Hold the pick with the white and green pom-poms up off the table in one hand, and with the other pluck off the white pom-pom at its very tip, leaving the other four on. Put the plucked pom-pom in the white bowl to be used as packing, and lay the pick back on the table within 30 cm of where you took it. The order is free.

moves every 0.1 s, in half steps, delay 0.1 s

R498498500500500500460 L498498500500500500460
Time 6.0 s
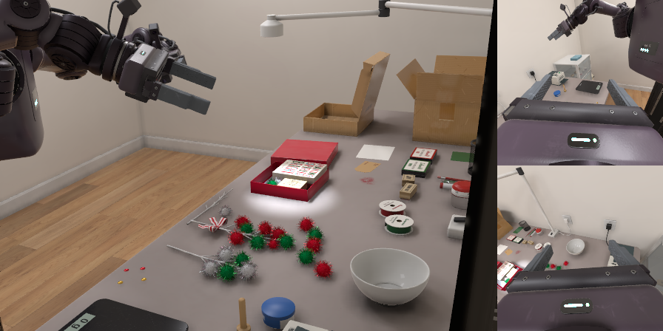C521 R480547453591541503499508400110e357528407 L436562568502507400403524500110e355565655

R501506504500500502460 L507508494502498501460
R504516507503502505460 L523524486507492504460
R511530512506504509500 L545544475513486509500
R519544518507506513460 L562560467518482514500
R524554521510506516460 L563568462523480517460
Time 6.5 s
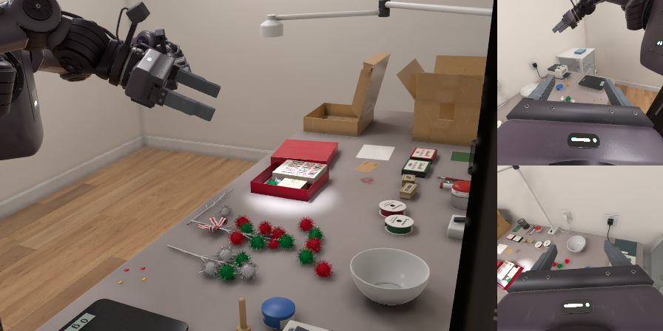C521 R482552455589545502497511401085e362527406 L443569564508514401402519495089e359566654

R525560525511506518470 L559572461525478517460
R523560525510508516500 L550572461524476515460
R521560526510508516500 L541570463524476515469
R521558526511508518500 L533568465523476517500
R521560528511508518500 L526568465523476517500
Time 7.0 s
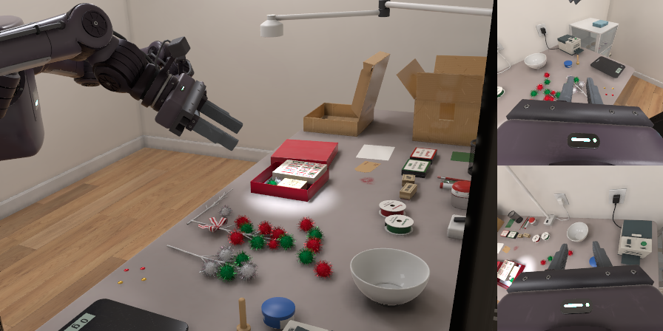C521 R490569462581559502487520403048e383529404 L458589554524537410403507477022e371569649

R523560527511508518500 L518570465525476517500
R523560527512506518500 L512568466525478517500
R521560528512506518500 L506566466523478517500
R521558528511508518500 L500564467522476515500
R521558528511508518500 L492564469524476515500
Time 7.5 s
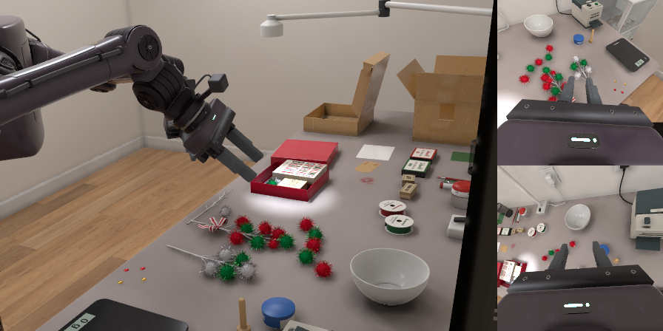C521 R497586469569572504477528407048e403540407 L463608544533560427410498457022e381573642

R523558527511506518500 L488564468525478517500
R523558527510506516500 L484562467523478517500
R522558530510508516500 L478562468523478517500
R522558530511508518500 L472562470523478517500
R522558530511506518500e541532533 L470560470524478515500
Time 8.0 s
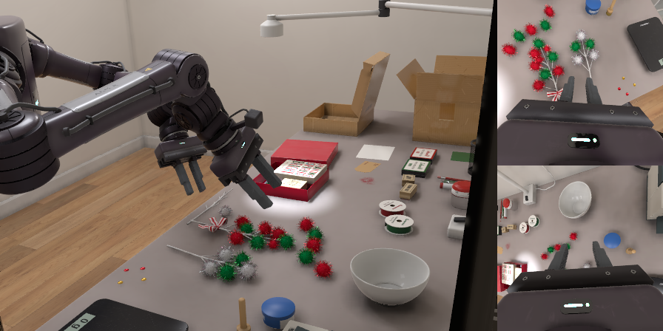C521 R504603477556582508465532412048e417553414 L459626535535579450421496439022e391576632

R521554526510506516500e534528531 L466558469524478515500
R518546522509506512500 L462558470522478515500
R513536520507506511500 L465548475518482514500
R508524515504504507500 L471534482513486511500
R504512509503502503500 L481518490510492506500
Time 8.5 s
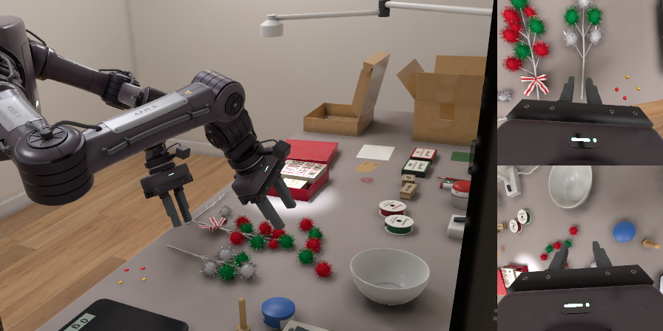C521 R510616483545588512456534417048e426561422 L451641527530591473435499424022e401579616

R499504504 L491506498
R497498503500500500500
hold
R498498500
hold
hold
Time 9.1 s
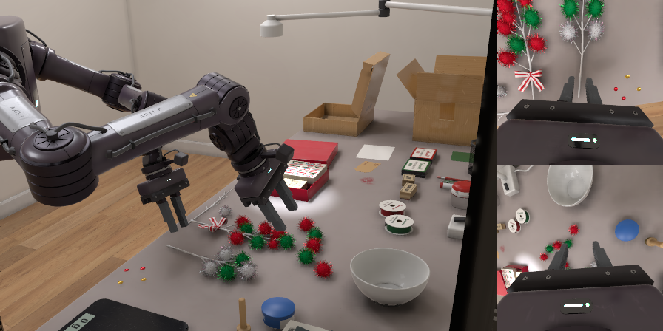C521 R510618484544589512455534417048e427562424 L449643526529593476437500423022e402580612

R496496499 L496498501
hold
hold
hold
L500518498
L501540496
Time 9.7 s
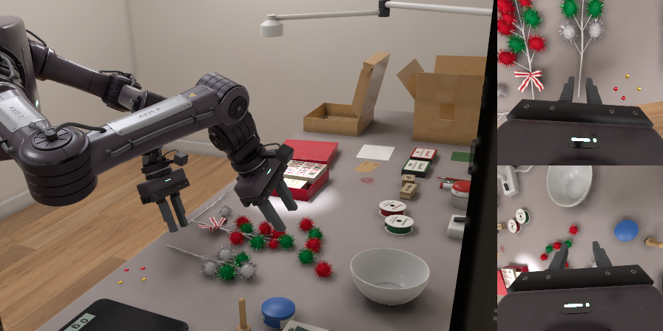C521 R510617484544589512455534417048e427562423 L449643526529593476436500423022e402580612

L501550496
L499548496
L498540499
L498528500
L496514501
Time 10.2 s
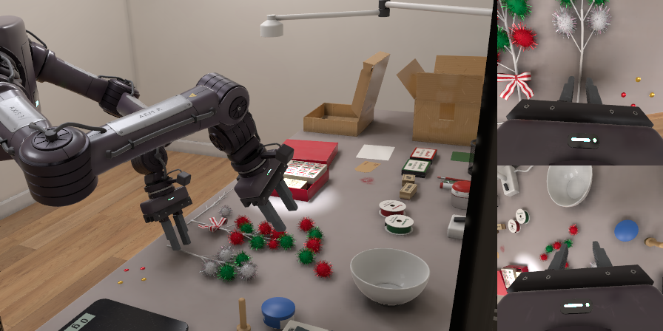C521 R510618484544589512455534417048e427562424 L450655525529593477436500423022e400584610

hold
hold
L499498502500500500478
hold
hold
L498498500
